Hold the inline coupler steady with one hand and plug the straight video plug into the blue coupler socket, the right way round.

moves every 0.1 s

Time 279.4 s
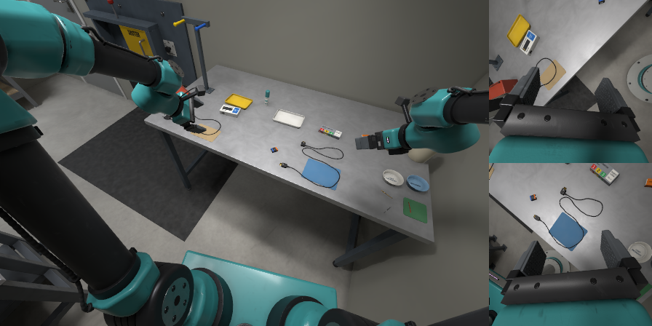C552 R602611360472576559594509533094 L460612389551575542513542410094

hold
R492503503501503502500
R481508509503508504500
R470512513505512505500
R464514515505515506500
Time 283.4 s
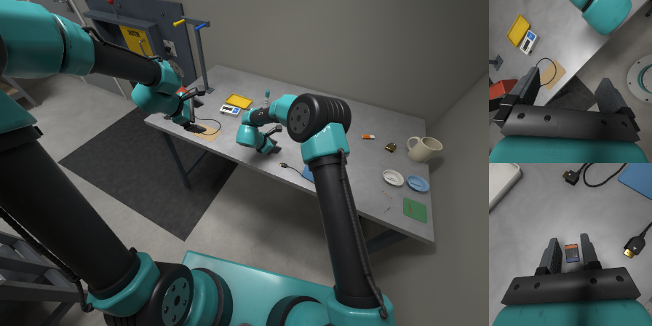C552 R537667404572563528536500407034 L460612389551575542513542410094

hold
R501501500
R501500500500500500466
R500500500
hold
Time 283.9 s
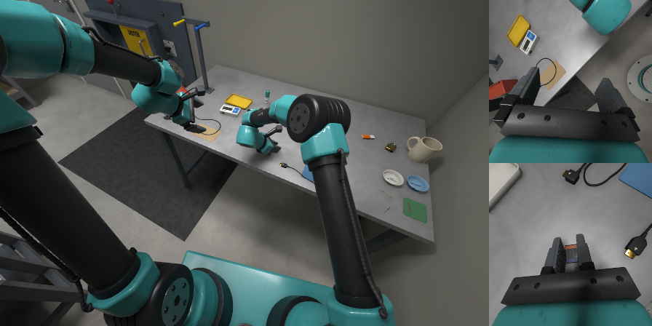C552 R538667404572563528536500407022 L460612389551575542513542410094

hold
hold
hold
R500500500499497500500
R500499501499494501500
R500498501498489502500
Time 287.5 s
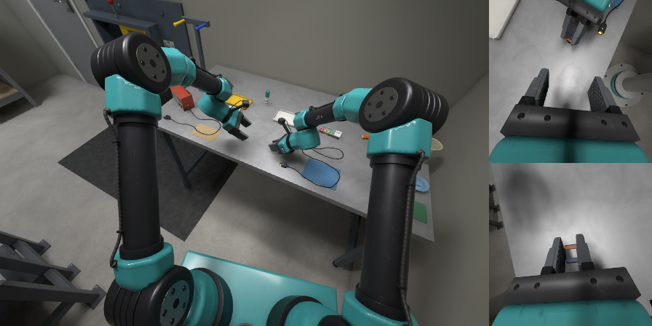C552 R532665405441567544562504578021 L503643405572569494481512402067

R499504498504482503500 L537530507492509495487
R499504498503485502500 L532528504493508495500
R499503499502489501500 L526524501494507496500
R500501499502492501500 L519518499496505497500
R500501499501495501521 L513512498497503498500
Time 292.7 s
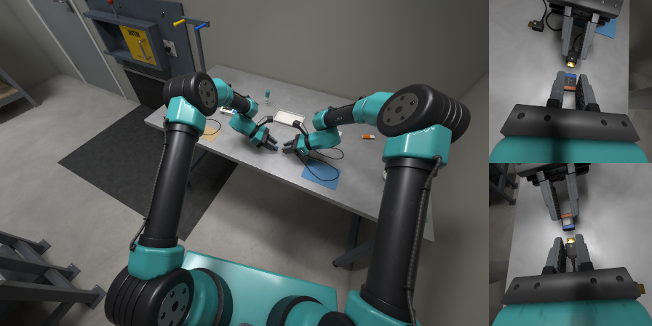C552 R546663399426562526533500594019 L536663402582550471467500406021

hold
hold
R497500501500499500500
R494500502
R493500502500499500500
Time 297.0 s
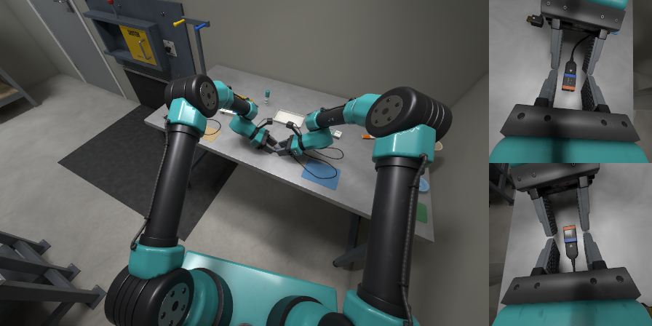C552 R540666401426562525532500595043 L536666402582550472467500406043

R504492499 L497492501501500502500
R509483497 L492483503501500503500
R519472493500500499500 L482473507502500506500
R527465491 L474466509503500508500
R528467491 L472468509503500508500
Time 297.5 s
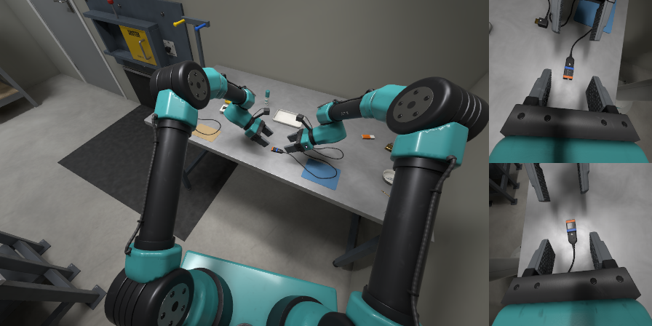C552 R549653398426563526533500595060 L527653405576559474467500405060

R523477492 L477477508502500507500
R513489495 L487488505
R504497499
hold
R500500500
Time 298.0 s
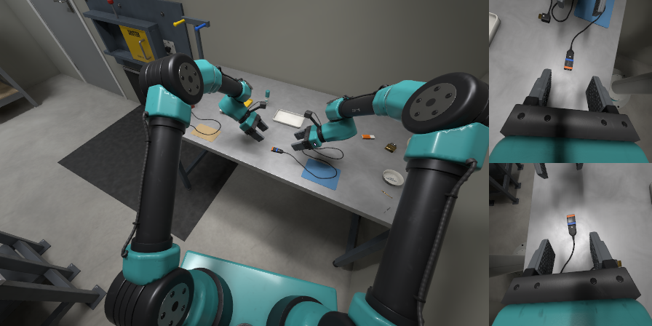C552 R554649396426563525532500595060 L522649406573563475467500405060

hold
hold
hold
hold
hold
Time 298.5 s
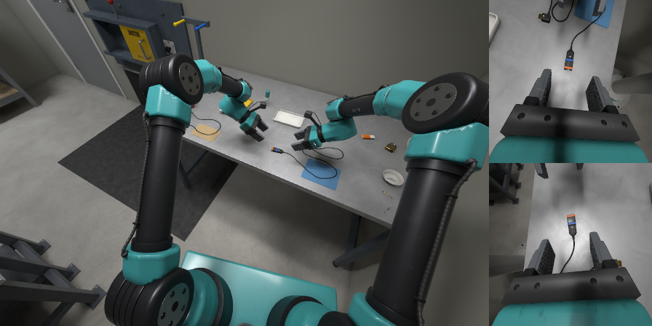C552 R554649396426563525532500595060 L522649406573563475467500405060

done
